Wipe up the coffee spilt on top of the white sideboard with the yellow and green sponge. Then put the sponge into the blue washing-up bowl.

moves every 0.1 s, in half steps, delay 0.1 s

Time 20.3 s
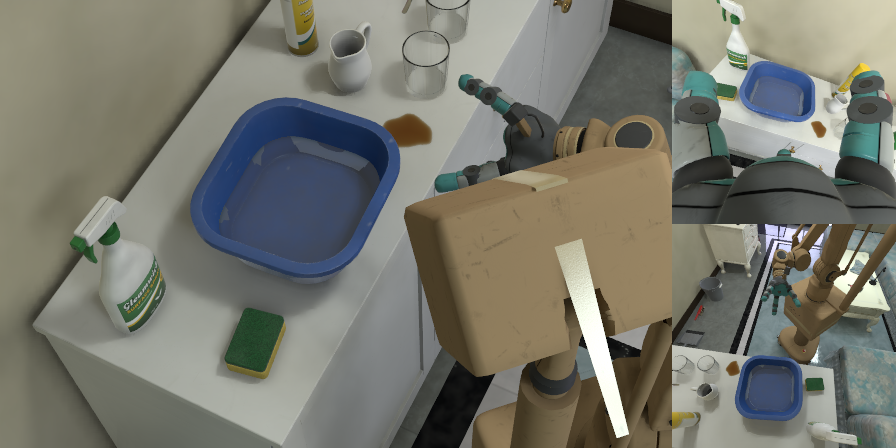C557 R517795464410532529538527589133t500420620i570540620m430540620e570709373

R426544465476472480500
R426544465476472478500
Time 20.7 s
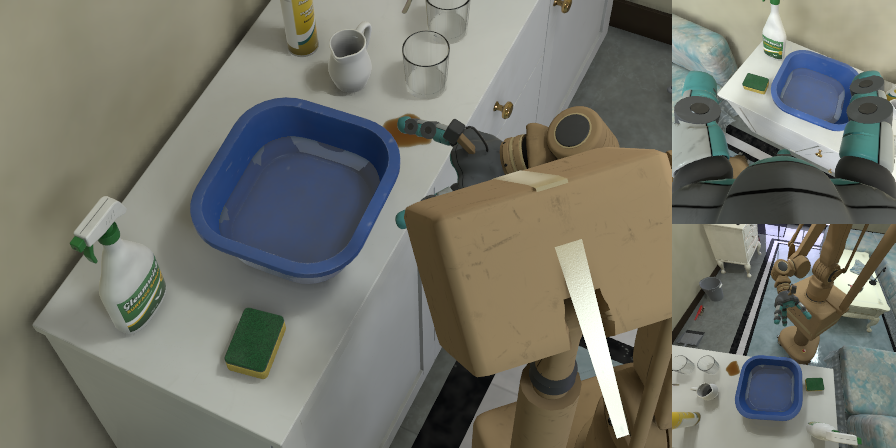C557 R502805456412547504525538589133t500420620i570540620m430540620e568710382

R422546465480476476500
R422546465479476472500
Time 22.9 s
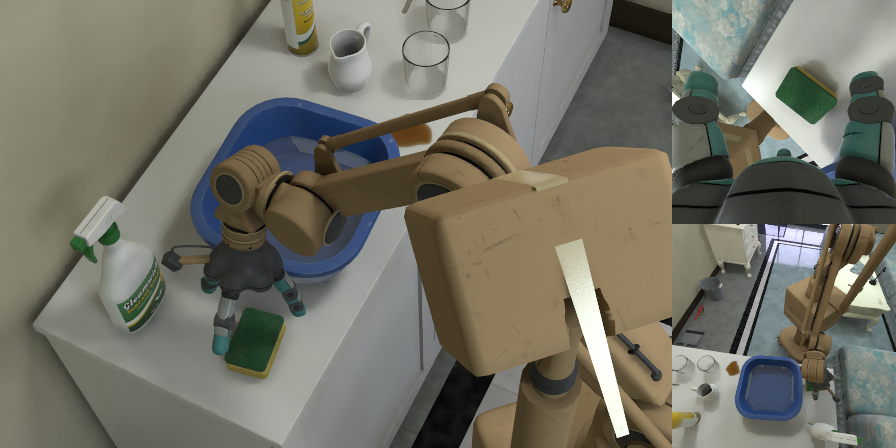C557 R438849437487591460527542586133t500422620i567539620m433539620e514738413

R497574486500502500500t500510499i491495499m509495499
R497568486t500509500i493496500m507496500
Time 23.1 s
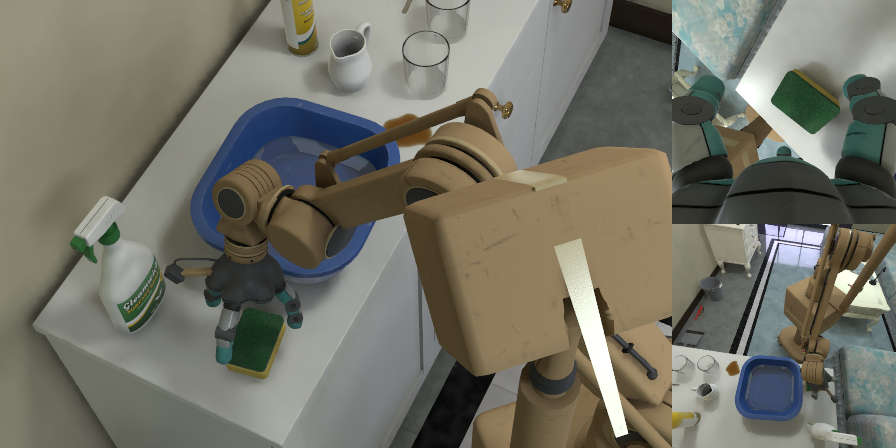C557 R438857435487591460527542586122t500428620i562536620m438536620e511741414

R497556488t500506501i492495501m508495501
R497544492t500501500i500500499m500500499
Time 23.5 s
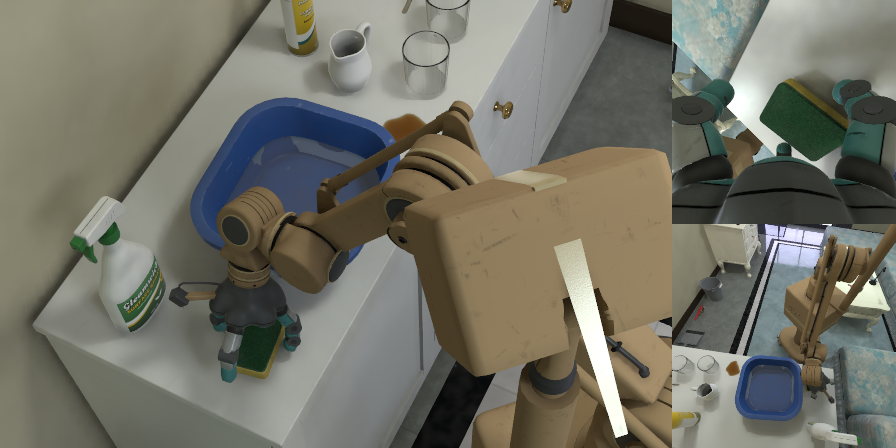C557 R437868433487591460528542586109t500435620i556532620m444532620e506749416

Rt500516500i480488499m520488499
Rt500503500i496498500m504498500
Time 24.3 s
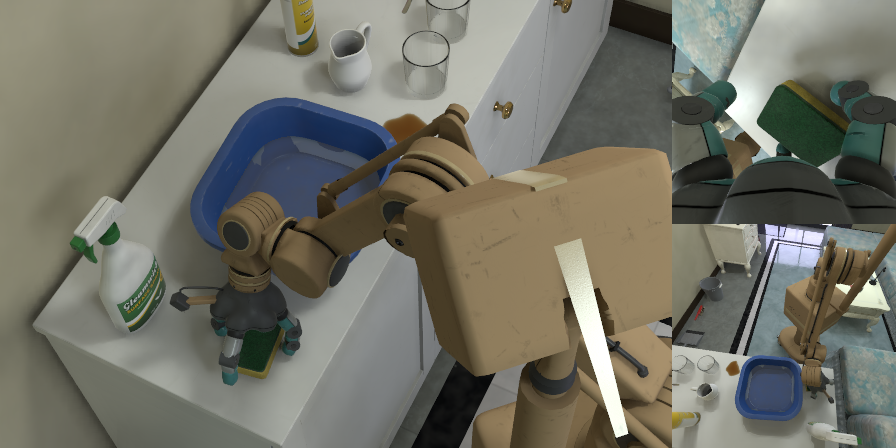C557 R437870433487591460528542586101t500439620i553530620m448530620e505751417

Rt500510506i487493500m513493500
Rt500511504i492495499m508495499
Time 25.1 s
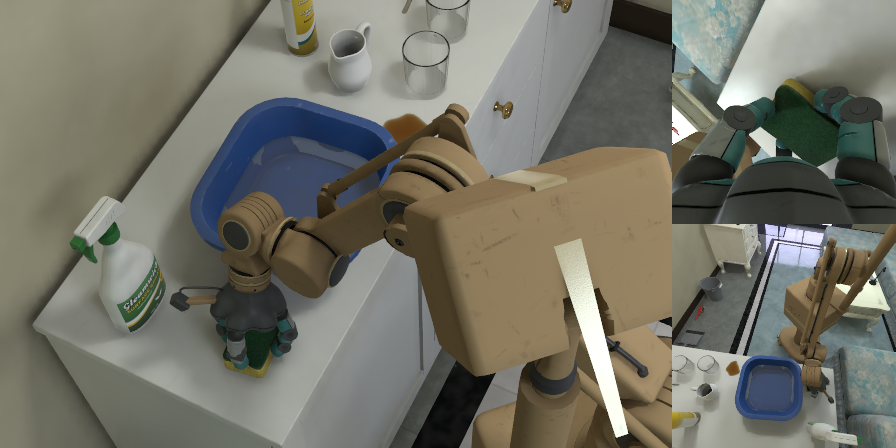C557 R437870433487591460528542586053t500479622i539523620m461523620e505751417

hold
hold
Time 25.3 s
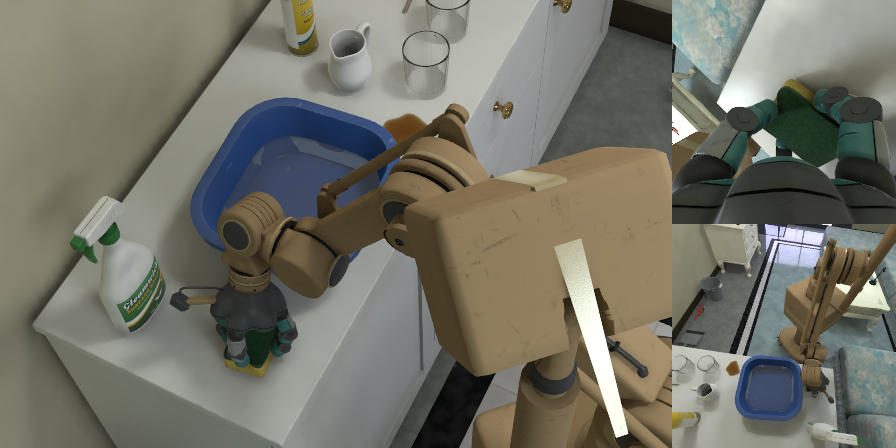C557 R437870433487591460528542586052t500481621i539523620m461522620e505750417

R500488500
R500474500
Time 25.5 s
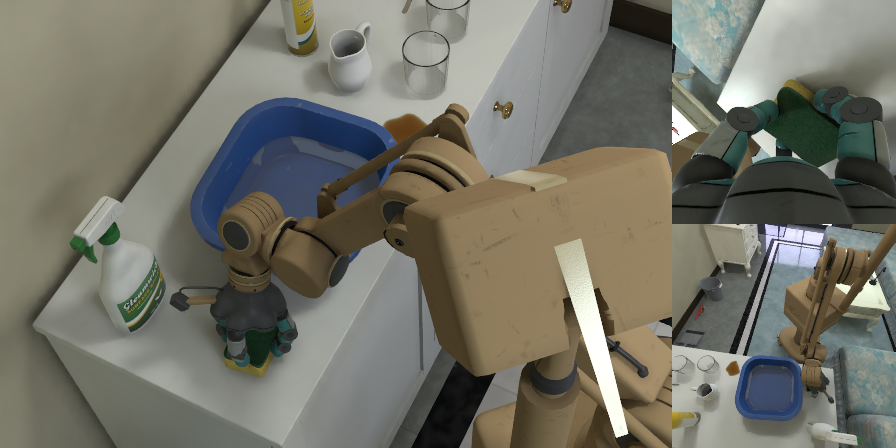C557 R437870433487591460528542586051t500482621i539523620m461522620e505750417

R502450500500506500500
R502426500500514498500
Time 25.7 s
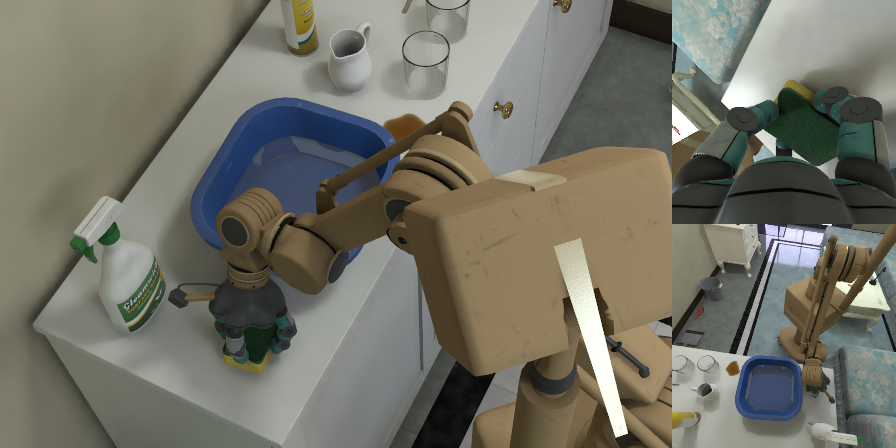C557 R437866433487591460528542586051t500482621i539522620m461522620e506749416

R505404506502524498500
R509394511504532498500
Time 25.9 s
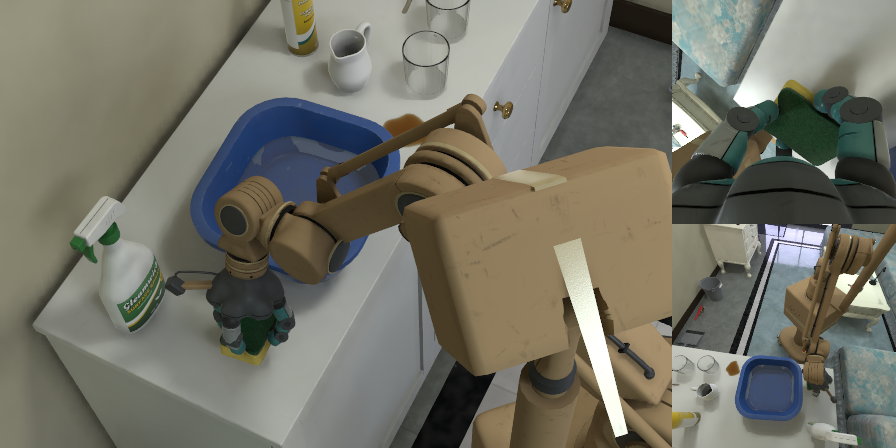C557 R437858433485591461534542584051t500482621i539522620m461522620e509744414

R519396528504536498500
R528404546502536498500
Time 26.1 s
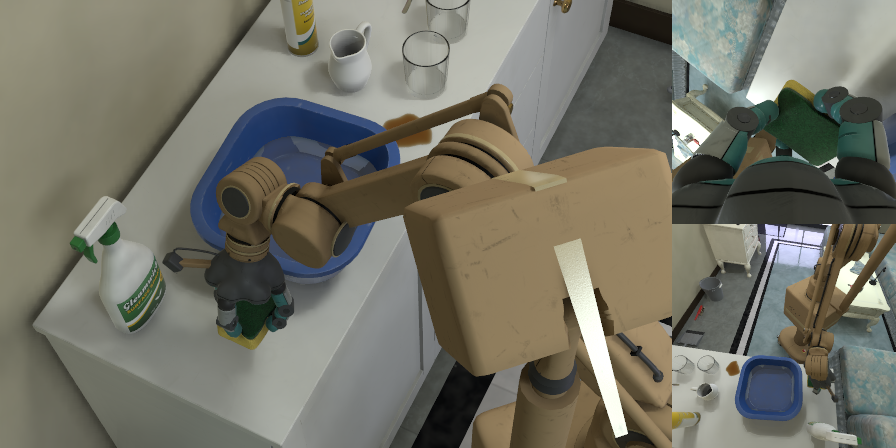C557 R438847435481592464544540580051t500482621i539522620m461522620e515736411

R538422565502536500500
R548442580502536500500
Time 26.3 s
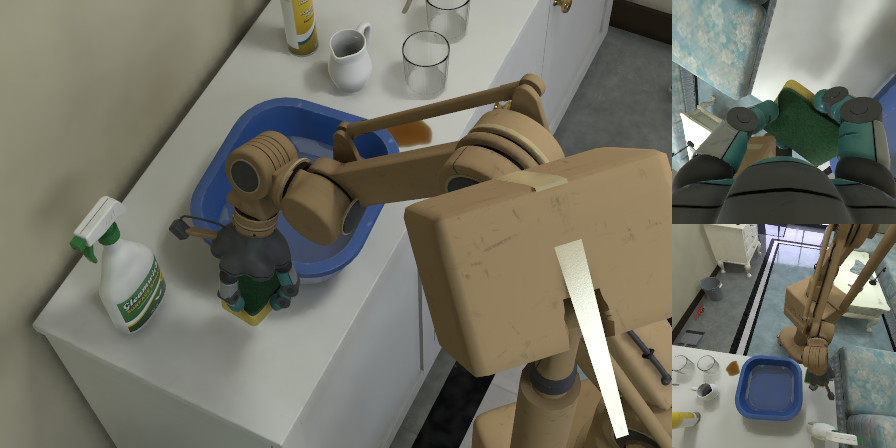C557 R441837440478592467555539574051t500482621i539522620m461522620e522730409

R555466591502538498500
R557484597502538498500
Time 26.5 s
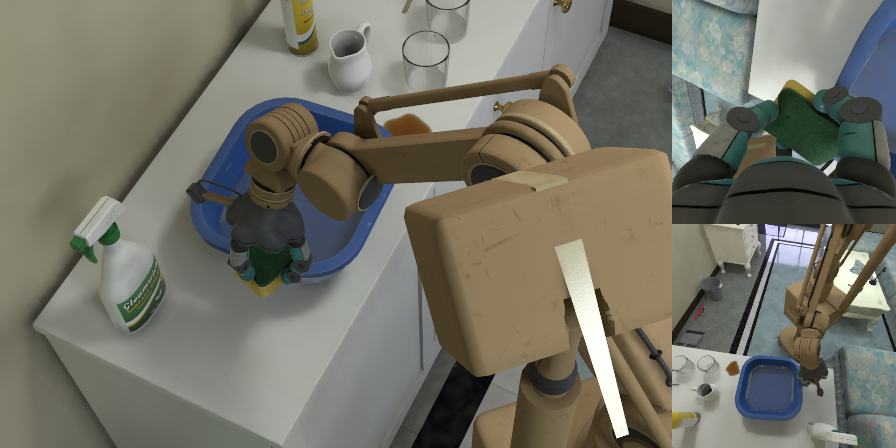C557 R447832449474592471564539566051t500482621i539522620m461522620e528726409

R559494597502536500500
R559498597502536500500
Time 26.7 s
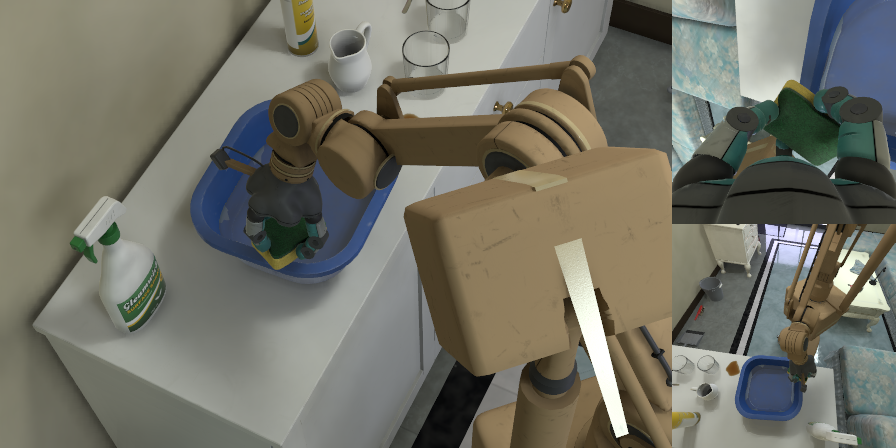C557 R452831459471592475572538557051t500482621i539522620m461522620e531725411

R559500599502536498500
R557500599502536498500
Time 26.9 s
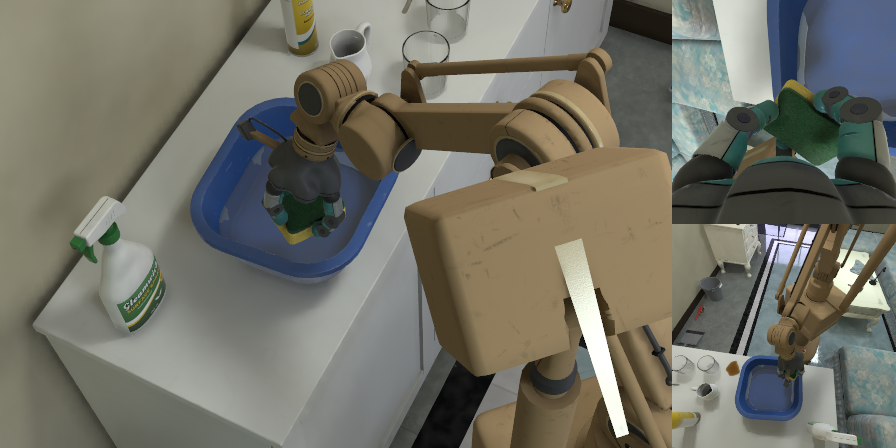C557 R459831469468592480579538548051t500482621i539522620m461522620e534725414

R557500597502536500500
R559500597502536500500
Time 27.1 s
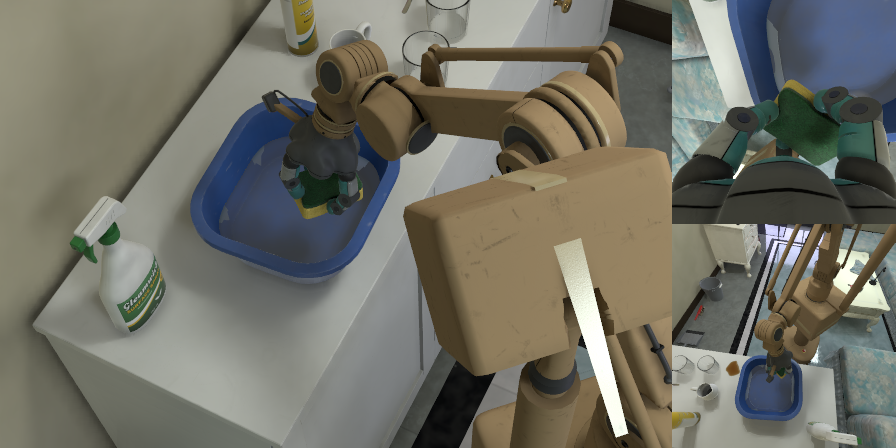C557 R464831480466593484585538537051t500482621i539522620m461522620e537726417

R559500597502536500500
R557500597502536500500
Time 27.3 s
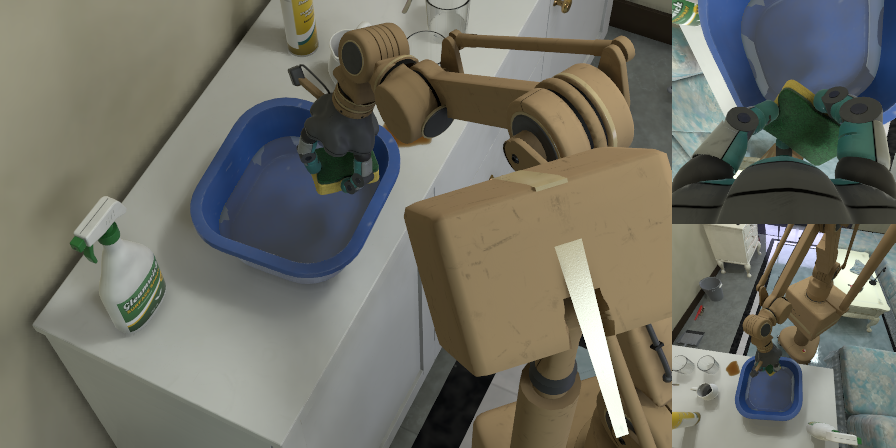C557 R471831490464593489589538526051t500482621i539522620m461522620e539727420

R557500597502536502500
R557500597502536502500
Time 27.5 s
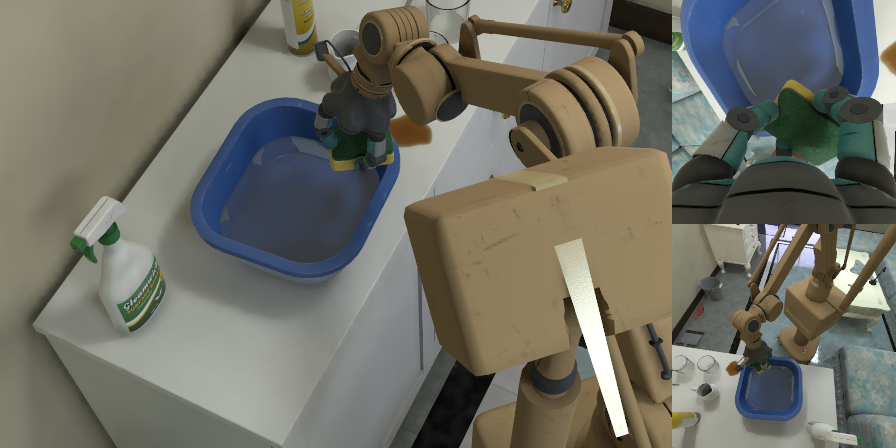C557 R476831500463593494591538514051t500482621i539522620m461522620e541728424

R559502597502536502500
R557508595502534500500
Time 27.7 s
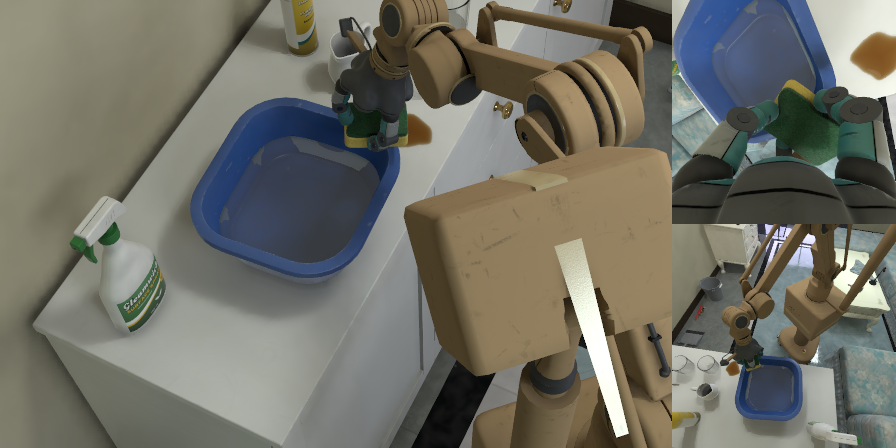C557 R482831511461592499592539502051t500482621i539522620m461522620e543730427

R550518586502532502500
R543528574502530502500
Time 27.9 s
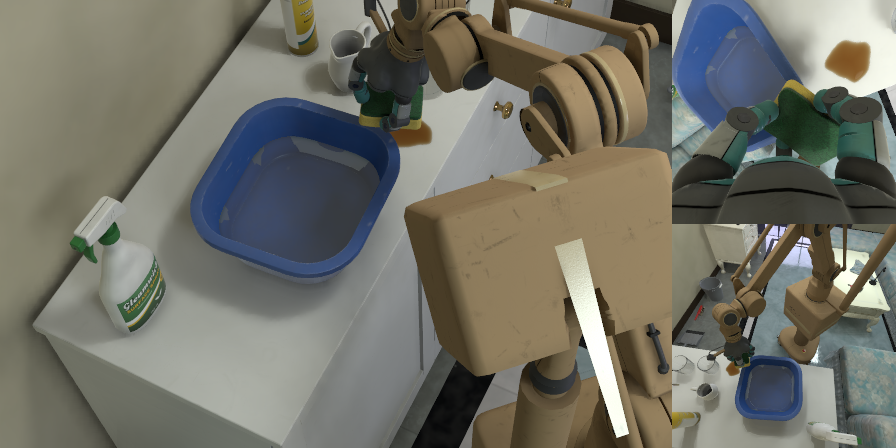C557 R488832520461592504592539491051t500482621i539522620m461522620e545732431

R533534557500526502500
R526536542500520500500
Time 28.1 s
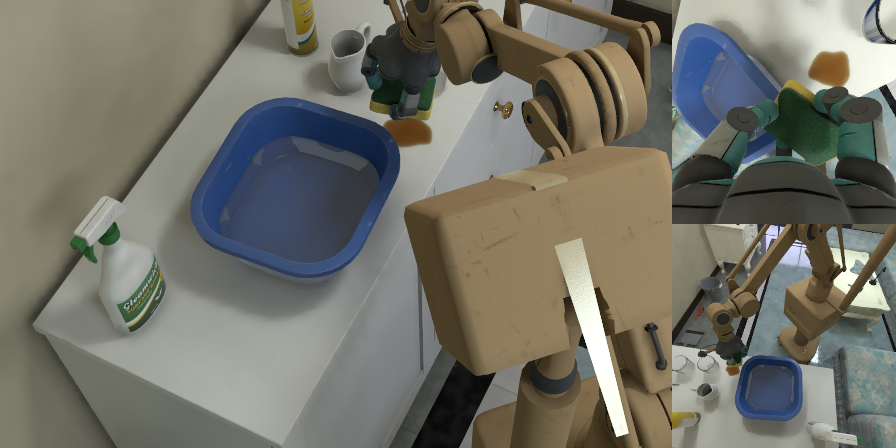C557 R492835528461592508590540482051t500482621i539522620m461522620e546735435

R514524523
R505508508502504500500
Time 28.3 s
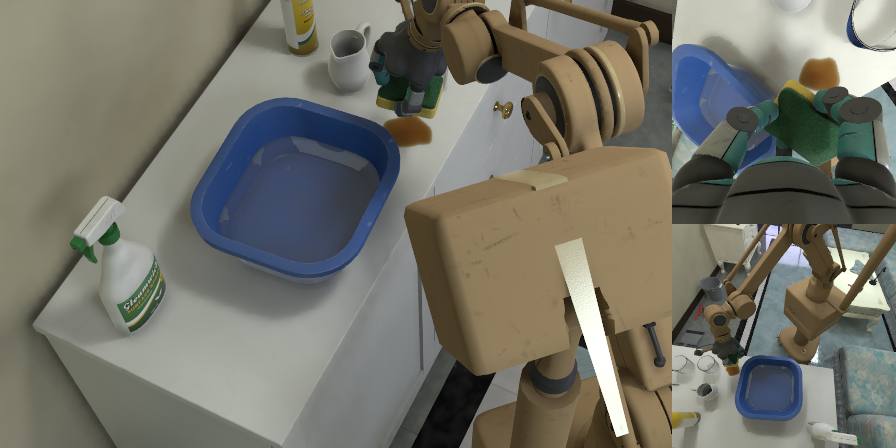C557 R495839532462592510589540476051t500482621i539522620m461522620e547738438

hold
hold
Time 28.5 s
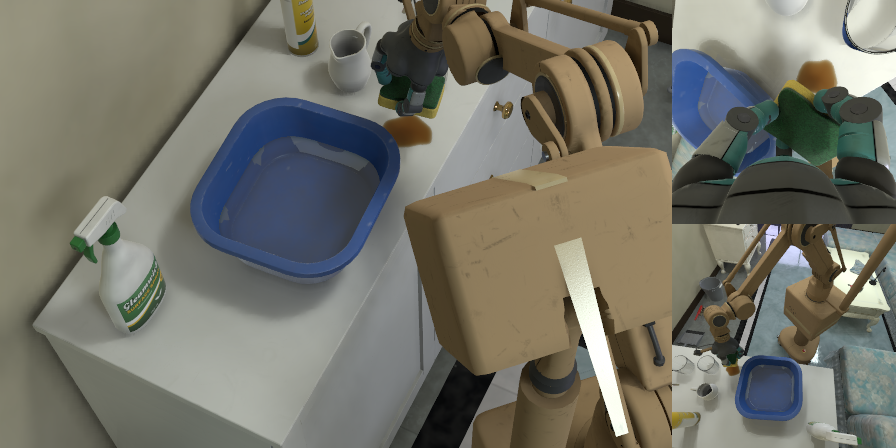C557 R495839532462592511588540475051t500482621i539522620m461522620e547739439

hold
hold
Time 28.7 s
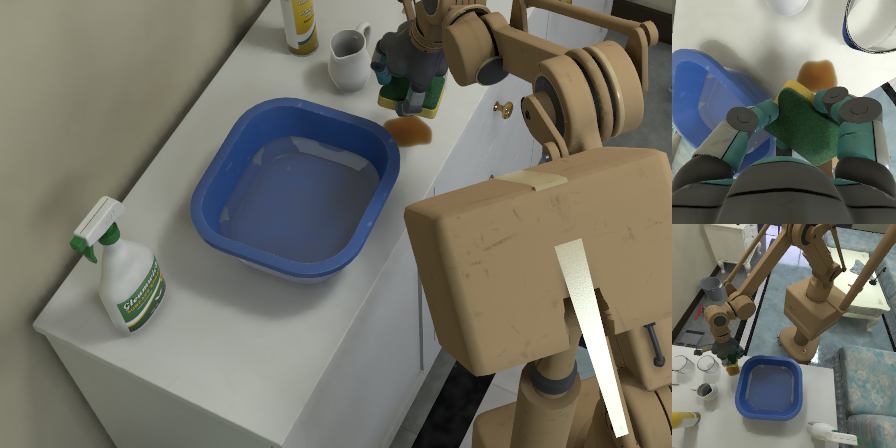C557 R495839532462592511588540476051t500482621i539522620m461522620e547739439

R500522502500506500500
R503546508500512502500
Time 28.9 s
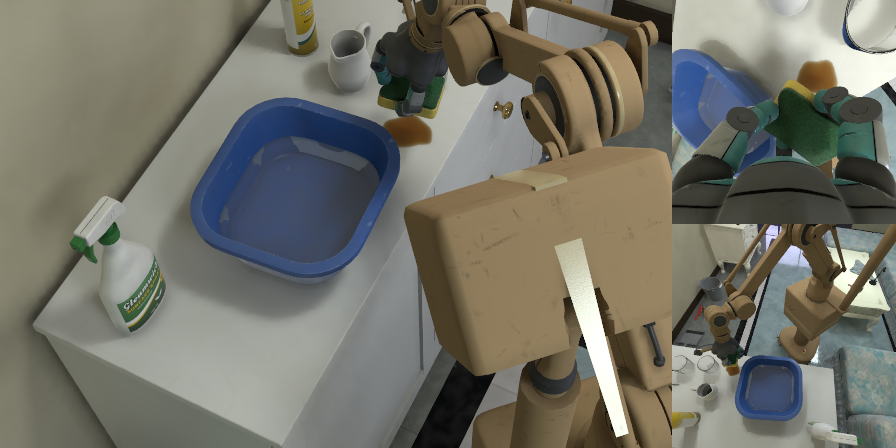C557 R495840532462592511588540475051t500482621i539522620m461522620e547739439

R503572514500518502500
R505582514500522502500
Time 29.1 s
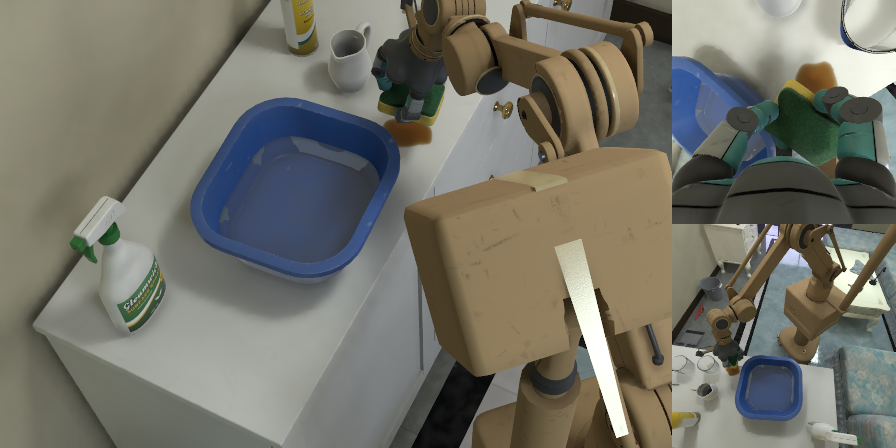C557 R495846533461591514586541471051t500482621i539522620m461522620e546741441

R503584512500522502500
R503580512500520502500
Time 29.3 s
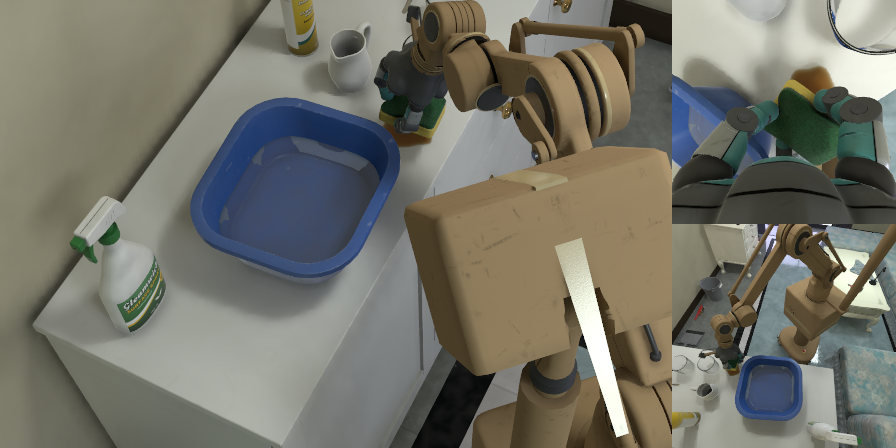C557 R495855535462591517583541464051t500482621i539522620m461522620e545745444

R503568510500514502500
R503556506
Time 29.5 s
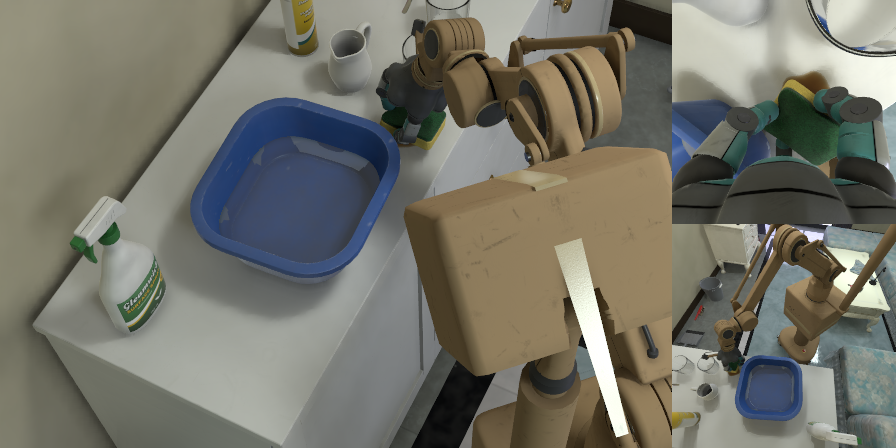C557 R496863536462591519580542458051t500482621i539522620m461522620e544750448

R502542504
R502530502
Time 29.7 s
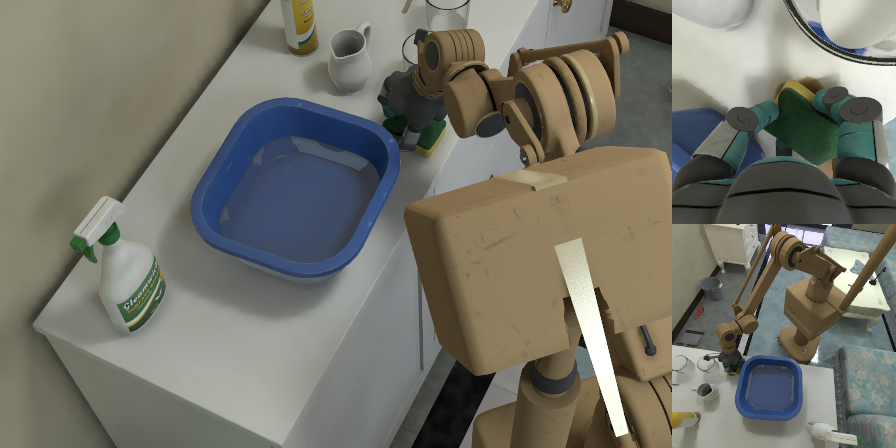C557 R496869536462590520580543457051t500482621i539522620m461522620e543755450

R504516502500504500500
R508506501500508500500i498499500
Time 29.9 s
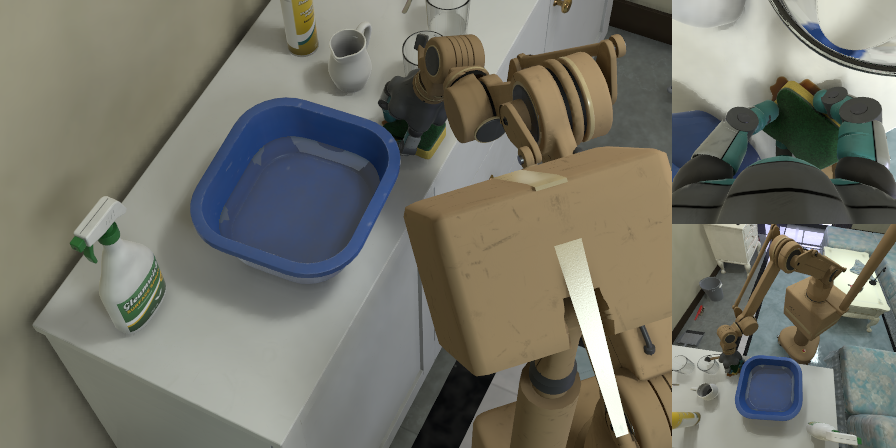C557 R496871537462590520580543457050t500482621i538522619m462522619e543757451

R511504505500512500500
R509502509500516500500
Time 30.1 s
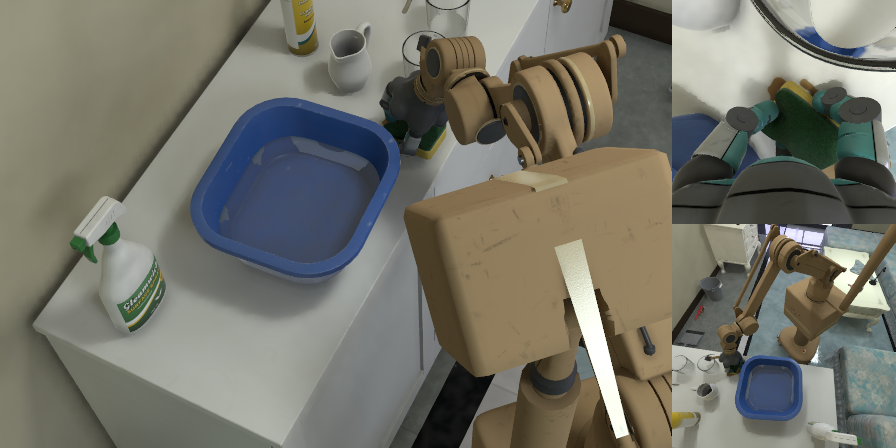C557 R497871537463590521578543454050t500482621i538522619m462522619e543757452

R502502520502524500500
R492502527502526500500
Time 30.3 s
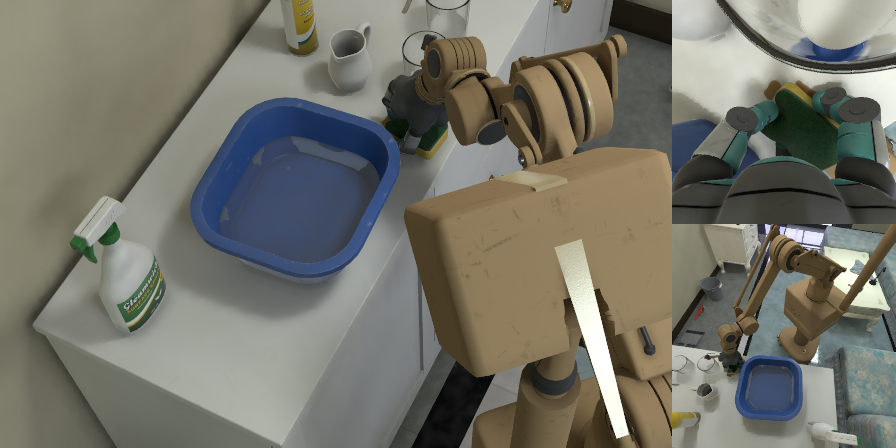C557 R497871538464590523575543449050t500482621i537522619m462522619e543757452

R476502522500512500500
R463502511500492500500
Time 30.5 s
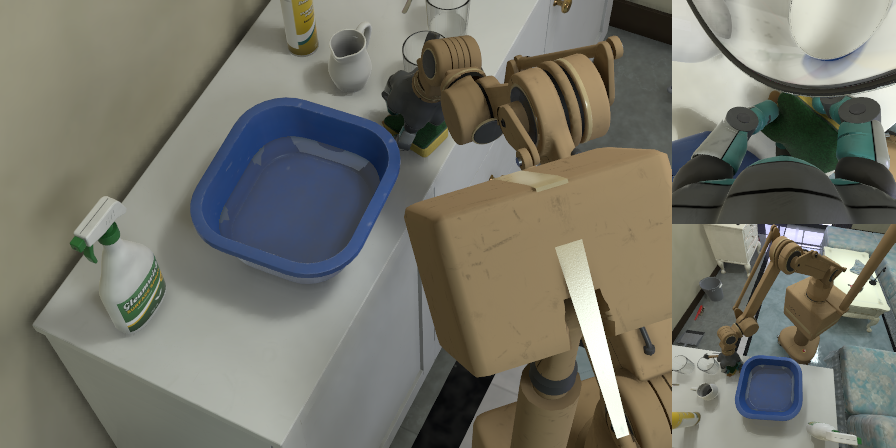C557 R496871541466590527570543443050t500482621i538522619m462522619e542758452

R464500497502474500500
R470500485502464500500
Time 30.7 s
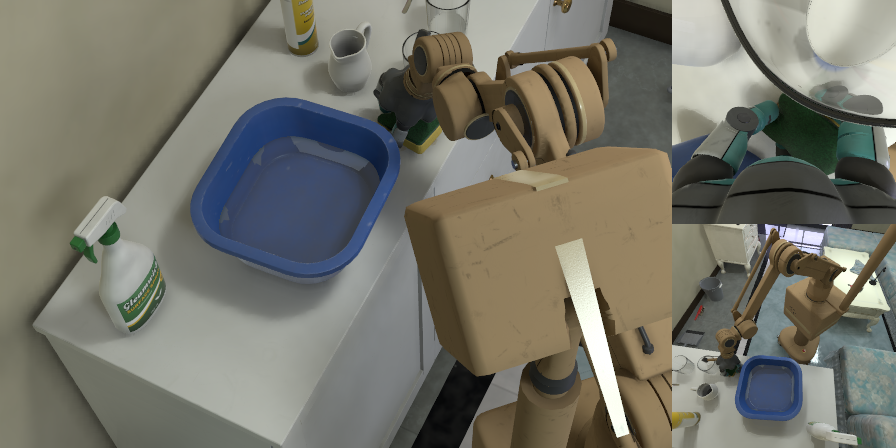C557 R493872541465591525573543446050t500482621i538522620m462522619e541760452

R482500476500462500500
R489500471500460500500
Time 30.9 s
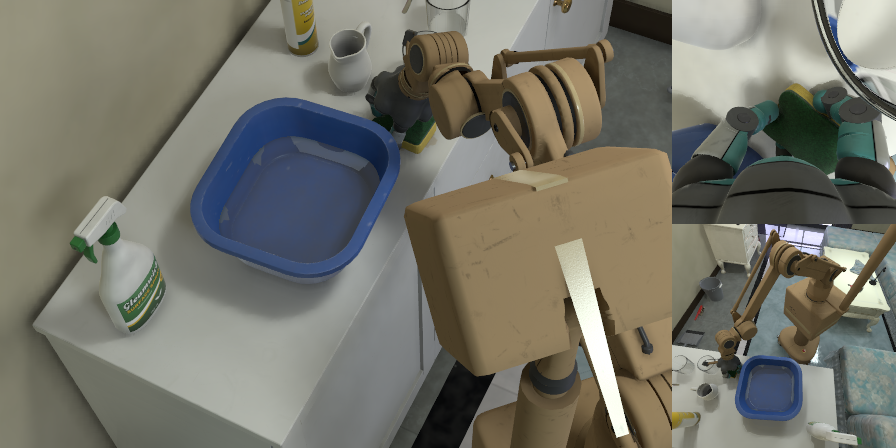C557 R490872540463590520580543457050t500482621i538522620m462522619e540760452

R503500468500460500500
R513500465500464500500
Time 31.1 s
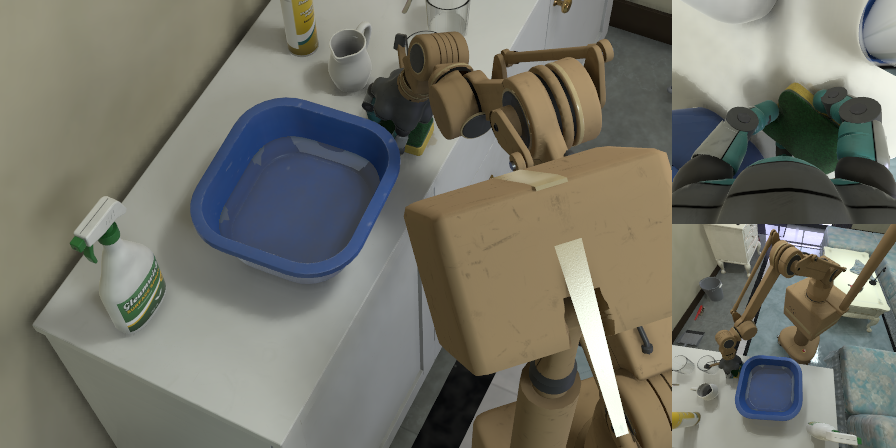C557 R489872537460591515585543469050t500482621i538522620m462522619e540760452

R527500467498476500500
R538500474
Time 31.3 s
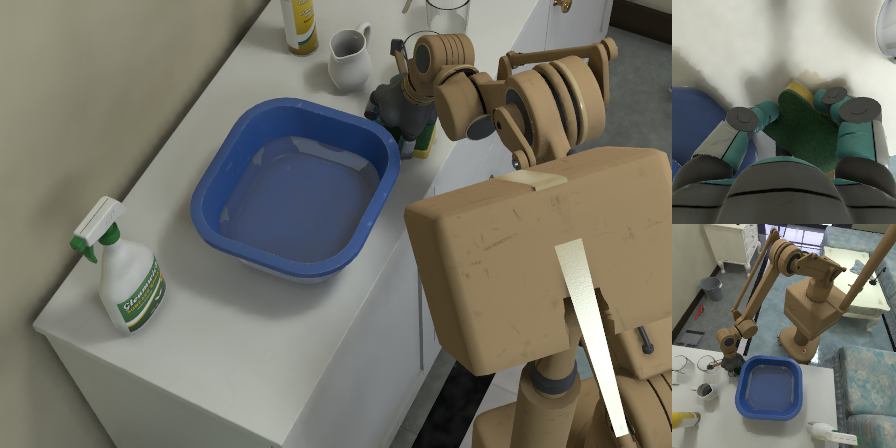C557 R491872533459591511588542479049t500482621i538522620m462522619e541759452

R543500488500510502500
R542500500500526502500
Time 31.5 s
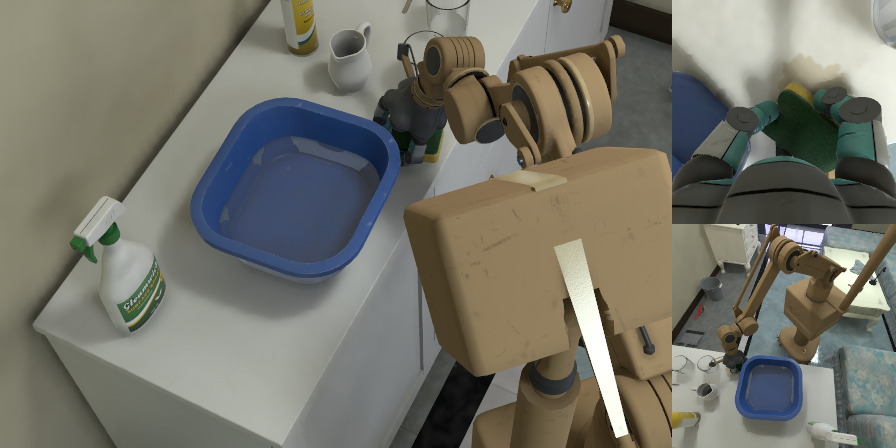C557 R495872531459591510588542480049t500482621i538522620m462522619e543758452

R537500511498534500500
R530500517498538498500
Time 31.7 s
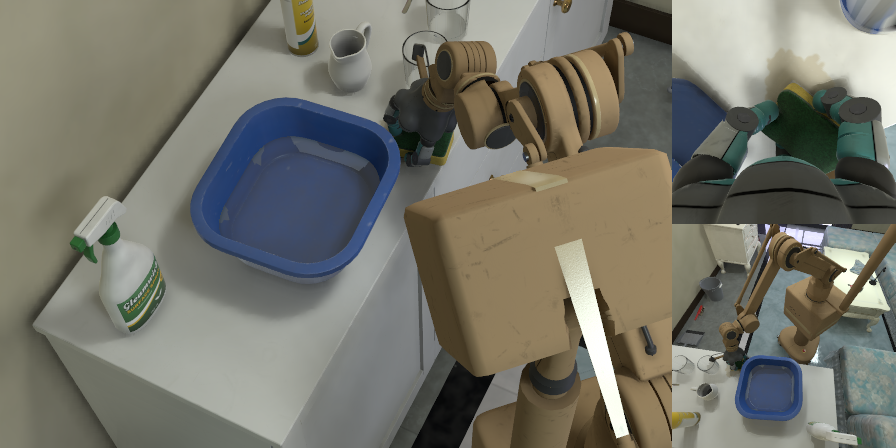C557 R499871531459590514585543470049t500482621i538522620m462522619e545756451

R518500524500540498500
R511500527500540500500
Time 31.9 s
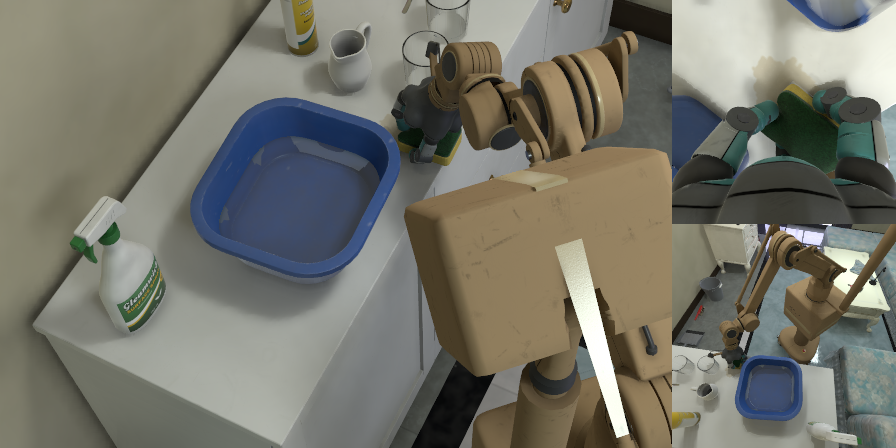C557 R502872533462591519580543459049t500482621i538522620m462522619e545755451

R501500532502538500500
R491500535502536500500
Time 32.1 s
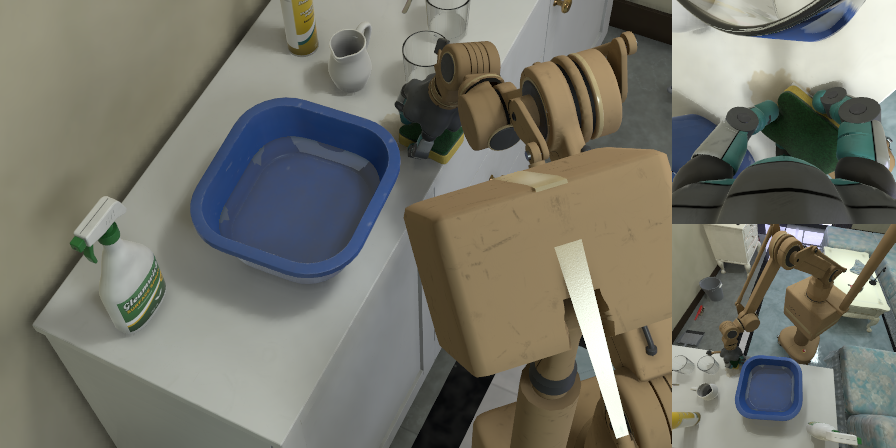C557 R503871536465590524574543448050t500482621i538522620m462522619e545755451

R477500532500528500500m502499500
R466500527
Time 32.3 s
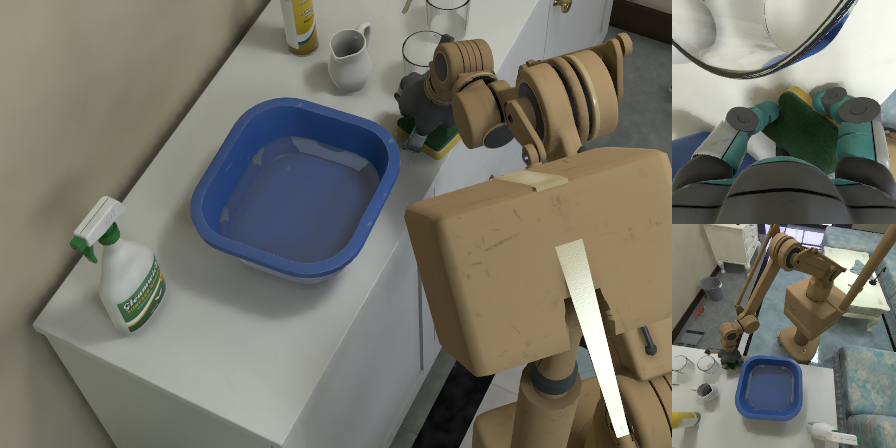C557 R501871540468590528567543439050t500482621i538522620m462522619e544756451

R457500516502496500500
R454500504502480500500
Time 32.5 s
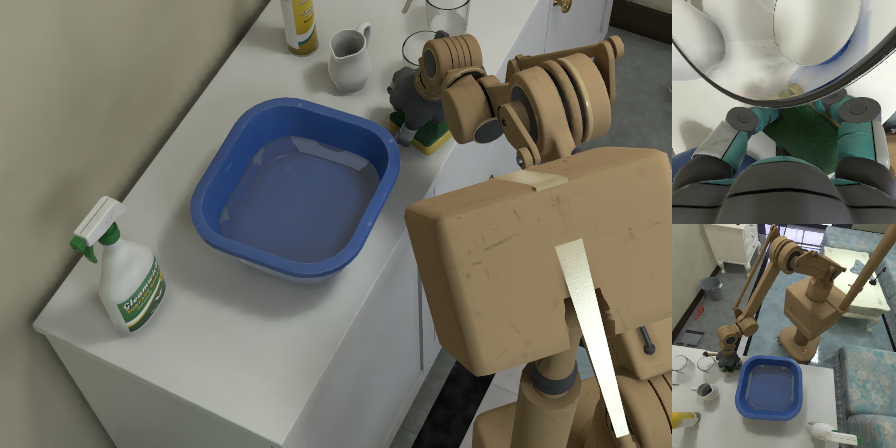C557 R498871542469591529565542437050t500482621i538522620m462522620e542758452

R461500494500468500500
R469496487500464500500
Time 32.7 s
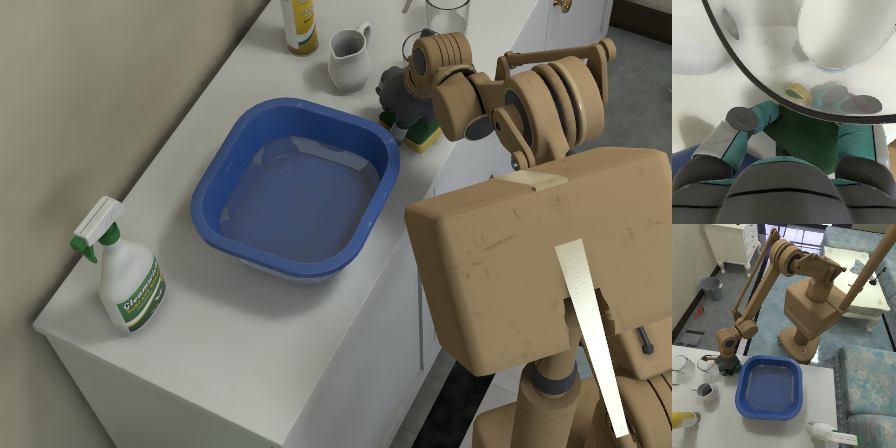C557 R493871542467591527570543443050t500482621i538522620m462522620e541759452

R483470488500476500500
R491442493
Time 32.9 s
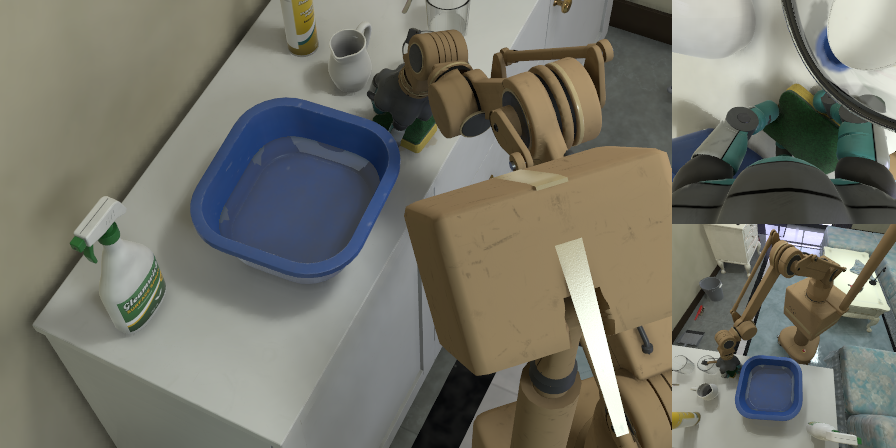C557 R491871541464591522577542452050t500482621i538522620m462522620e540760452

R497414494500498502500
R495398494
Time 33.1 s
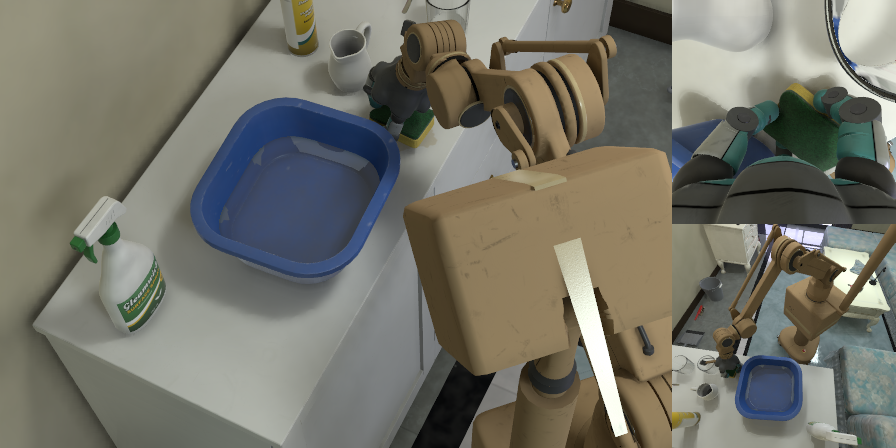C557 R490864540464591522578542453050t500482621i539522620m462522620e540757450

R487394485
R475400472502500500500
